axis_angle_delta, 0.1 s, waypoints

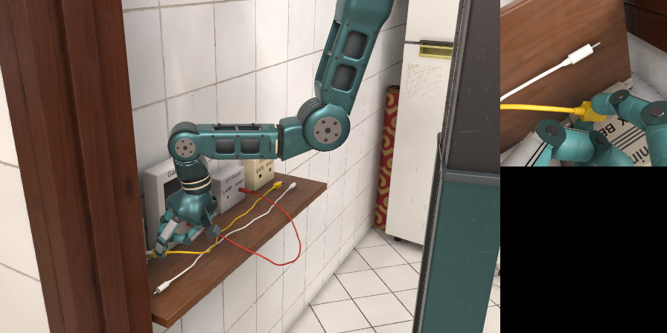R 447 145 73, 46 18 -87, 80 33 49, 23, tips 0 29 107, 15 9 150, -12 7 148. Base. Camera 12 959 611, 28 -89 -36, -96 -29 -1

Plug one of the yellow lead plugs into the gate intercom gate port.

position: -2.1 -0.8 2.3; rotation: 0.15 -0.32 -0.94 9.1; gripper: 0.9; thumb: 0.0 0.0 -0.1; index: -2.0 -1.1 -1.3; middle: 1.7 -1.0 -1.1
base: 0.0 0.0 0.0
